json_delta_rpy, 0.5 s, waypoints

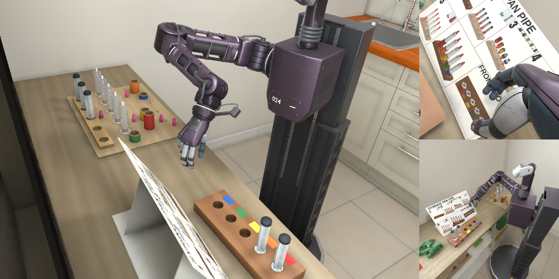R 486 -38 183, 1 1 -100, 98 21 1, 39, tips 13 13 104, 20 65 105, 6 65 105, -9 34 55, -18 33 50. Base. Camera 1028 490 765, -62 -55 -56, -69 72 6

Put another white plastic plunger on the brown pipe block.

{"arm": {"position": {"x": 0.7, "y": -195.0, "z": 4.2}, "rotation": {"roll": -0.3, "pitch": 0.2, "yaw": 1.1}, "thumb": {"thumb_x": -0.1, "thumb_y": 0.1, "thumb_z": 0.0}, "middle": {"middle_x": 0.0, "middle_y": -0.2, "middle_z": 0.0}, "little": {"little_x": 0.2, "little_y": 0.0, "little_z": 0.1}}, "base": {"forward": 0.0, "left": 0.1, "turn_left": 0.0}}
